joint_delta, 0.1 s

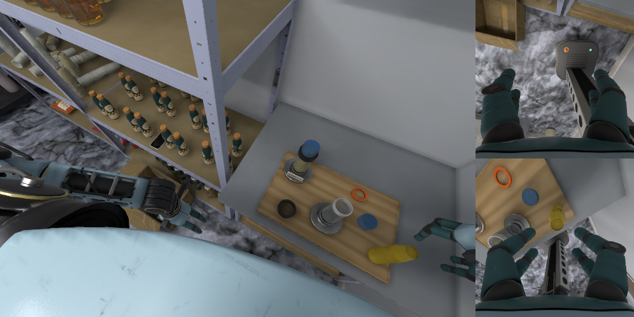R joints 57 104 -81 123 -95 65 -25, 312 -430 265, 2 2 -100, -70 -71 -3, 56, tips 19 -36 131, 19 37 131, -19 37 130, -19 -36 131. L joints 22 75 -82 138 32 -67 164, 198 238 134, 0 0 -100, 0 -100 0, 112, tips 19 66 131, 19 -66 131, -19 -66 131, -19 66 131. Torso joints 946. Base. Camera 115 20 780, 48 16 -86, 31 -95 0

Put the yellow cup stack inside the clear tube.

R500502505501494515495499t500500500i500500500m500500500r500499500 L501502501503501499500500 T499 B500500500
